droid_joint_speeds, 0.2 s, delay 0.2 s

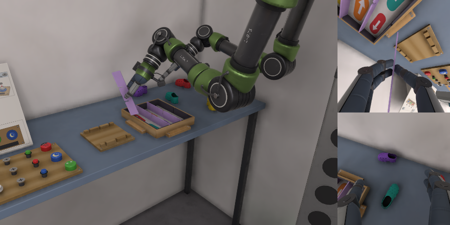R joints 13 4 101 45 -82 57, 618 -245 131, 67 -3 -74, 8 -99 11, 126, tips 0 -75 146, 12 74 147, -12 74 147. L joints -26 12 97 -46 -109 -42, 588 104 148, 58 8 -81, -36 92 -17, 0, tips 0 8 145, 12 -7 147, -12 -7 146. Torso joints 688. Base. Camera -73 990 594, 44 -79 -42, -87 -50 4

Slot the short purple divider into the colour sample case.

[0.00, 0.00, 0.00, 0.00, 0.00, 0.00, 0.00, 0.000, 0.000, 0.000, 0.000, 0.000, 0.000, 0.000, 0.000, 0.000, -0.26, 0.04, -0.25, -0.44, 0.47, -1.21, 1.00, 0.000, 0.000, 0.000, 0.000, 0.000, 0.000, 0.000, 0.000, 0.000, 0.000, 0.000, 0.000, 0.00]
